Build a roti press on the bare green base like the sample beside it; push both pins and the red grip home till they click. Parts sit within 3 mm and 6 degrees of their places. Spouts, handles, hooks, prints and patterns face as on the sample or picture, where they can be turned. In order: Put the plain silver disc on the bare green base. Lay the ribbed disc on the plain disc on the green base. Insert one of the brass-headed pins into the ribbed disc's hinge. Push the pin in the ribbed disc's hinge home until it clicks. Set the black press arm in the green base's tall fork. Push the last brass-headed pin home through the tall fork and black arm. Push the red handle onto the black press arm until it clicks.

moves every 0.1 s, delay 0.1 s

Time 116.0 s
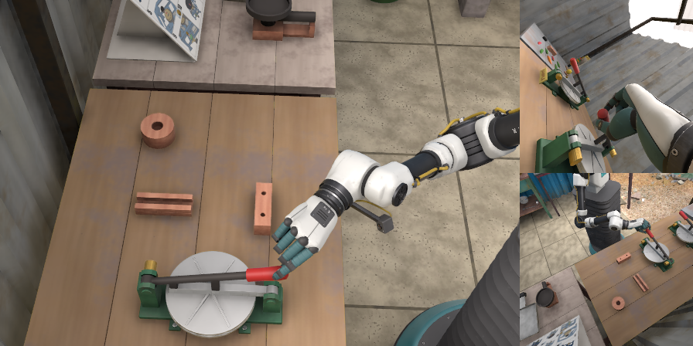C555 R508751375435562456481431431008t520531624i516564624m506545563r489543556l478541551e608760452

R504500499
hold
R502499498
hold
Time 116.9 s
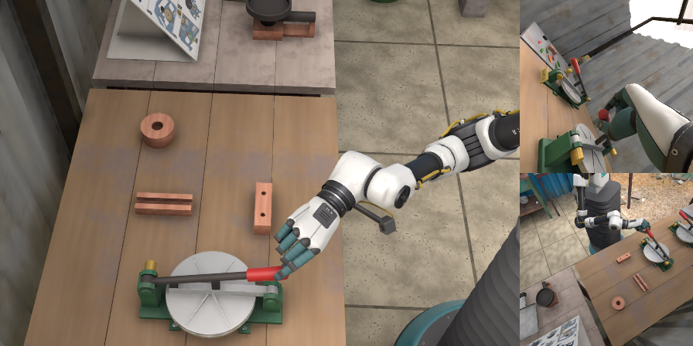C555 R509751375435562457480431430008t517532624i515565624m506545563r489543556l478541551e609761452

hold
hold
hold
R501499500
hold
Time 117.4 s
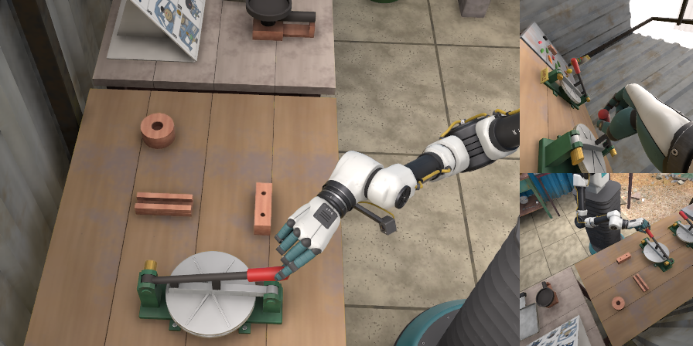C555 R509751375435562457480431430008t517532624i515565624m506545563r489543556l478541551e609761452

hold
R501499500
hold
hold
hold
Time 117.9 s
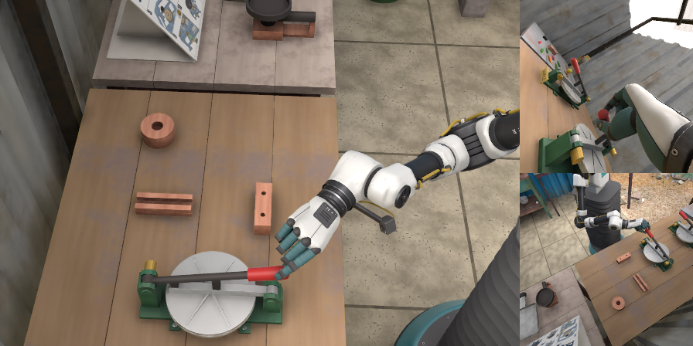C555 R509751375435562457480431430008t517532624i515565624m506545563r489543556l478541551e609760452

R501500499t503522492i504479493
Rt500499500i500499500
Rt500498500i500502500
R502500500t500496500i499503500
R505495502t500491500i500506500m500499503r500499502l500499501
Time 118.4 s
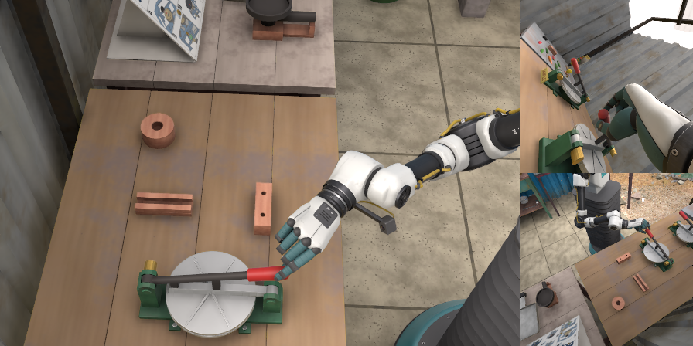C555 R509751375435562457480431431011t517530624i515566625m506545563r489543556l478541551e609760452

R510489505t499493500i500504500m500499505r500498503l501498502
R519480510t498487500i500514500m500498507r500498506l501498505
R527472513i500509501m500499507r500500504
R534466510i500505501m500500506r500500503
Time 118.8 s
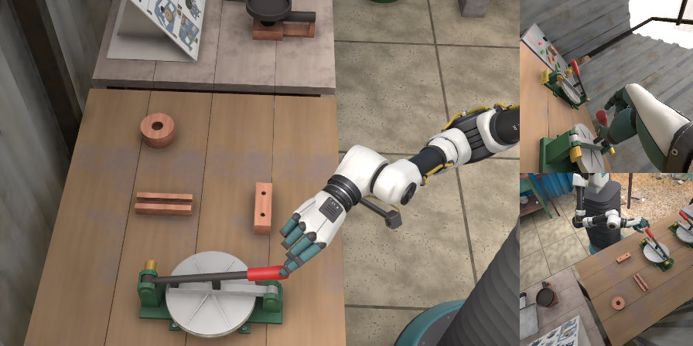C555 R512748378435562457480431430023t517521624i515574625m506544568r490541559l478539553e611758457

R536464505m500500504r500500502l500500502
R532468500r500500502
R525474498r500500502l500500502
R516483497r500500502
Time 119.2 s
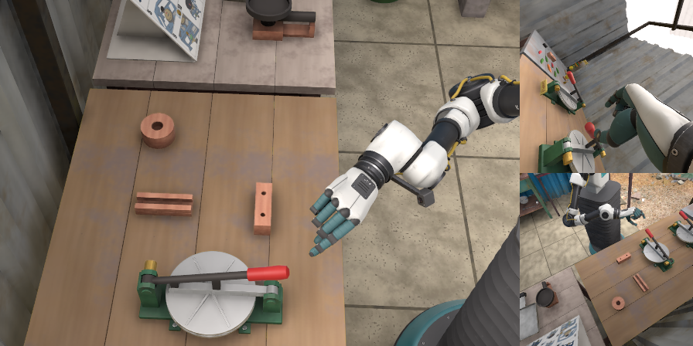C555 R523737381435562457480431430033t516514624i515580626m506544573r490541563l478539557e613748472

R509490498r500500502l501500502
hold
R501498498r500499501
hold
